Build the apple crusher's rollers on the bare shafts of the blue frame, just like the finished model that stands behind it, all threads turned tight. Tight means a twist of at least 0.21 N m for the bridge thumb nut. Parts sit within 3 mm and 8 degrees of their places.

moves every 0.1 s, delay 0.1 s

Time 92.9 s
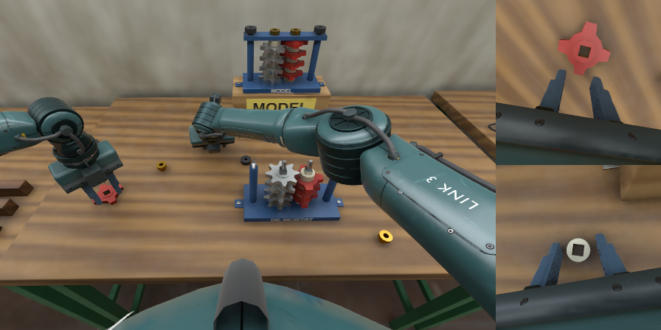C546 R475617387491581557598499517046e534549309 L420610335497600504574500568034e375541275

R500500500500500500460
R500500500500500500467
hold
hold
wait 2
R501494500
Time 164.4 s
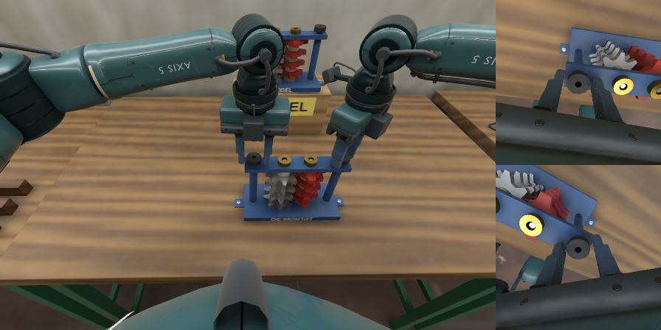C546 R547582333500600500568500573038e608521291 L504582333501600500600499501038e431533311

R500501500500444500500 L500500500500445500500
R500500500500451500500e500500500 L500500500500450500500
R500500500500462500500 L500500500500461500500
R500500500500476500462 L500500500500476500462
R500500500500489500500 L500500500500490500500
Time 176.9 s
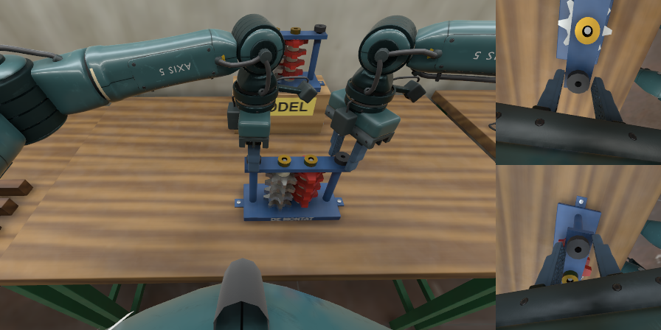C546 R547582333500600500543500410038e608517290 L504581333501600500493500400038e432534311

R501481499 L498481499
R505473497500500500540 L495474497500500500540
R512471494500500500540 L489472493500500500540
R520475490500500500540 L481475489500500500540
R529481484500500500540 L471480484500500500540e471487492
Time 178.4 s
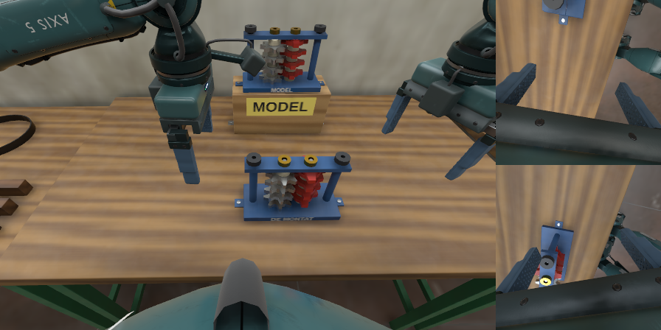C546 R570565321500600500543500410110e623517269 L481564320501600501492501400110e409523303

hold
hold
hold
hold
hold
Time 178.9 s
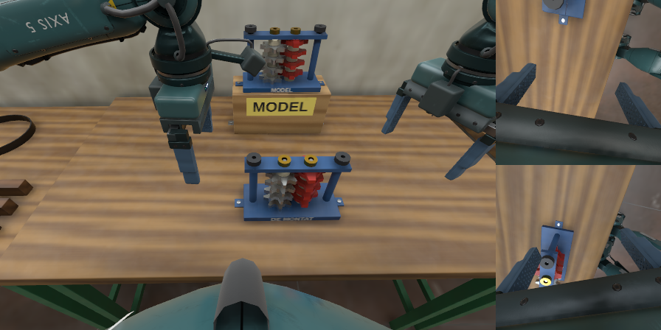C546 R570565321500600500543500410110e623517269 L481564320501600501492501400110e409523303

done
